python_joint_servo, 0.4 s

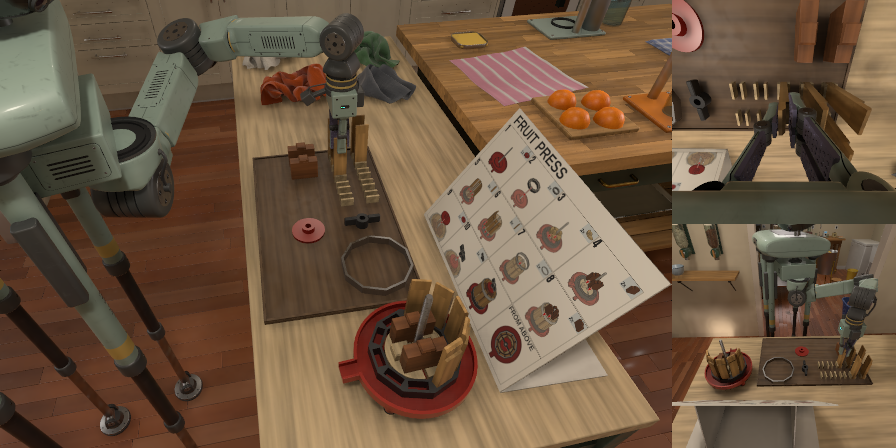R joints -64 105 74 109 71 99 147, 667 58 115, 0 1 -100, 25 97 1, 11. Torso joints 618. Base. Camera 301 -699 702, 30 64 -71, 91 -42 0
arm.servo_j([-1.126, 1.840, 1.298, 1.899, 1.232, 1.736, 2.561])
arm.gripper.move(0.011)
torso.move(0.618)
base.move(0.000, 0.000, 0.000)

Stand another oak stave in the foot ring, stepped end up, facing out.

arm.servo_j([-1.090, 1.889, 1.249, 1.882, 1.171, 1.766, 2.500])
arm.gripper.move(0.000)
